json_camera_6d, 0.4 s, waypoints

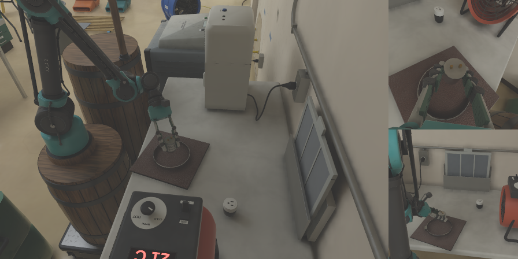R -92 57 1027, 32 94 -10, -92 28 -27, 39. Camera 828, -3 -74 -67
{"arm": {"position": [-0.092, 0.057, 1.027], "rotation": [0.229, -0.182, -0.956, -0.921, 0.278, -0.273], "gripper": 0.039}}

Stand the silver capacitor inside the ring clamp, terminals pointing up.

{"arm": {"position": [-0.097, 0.052, 1.048], "rotation": [0.233, -0.170, -0.958, -0.920, 0.279, -0.273], "gripper": 0.000}}
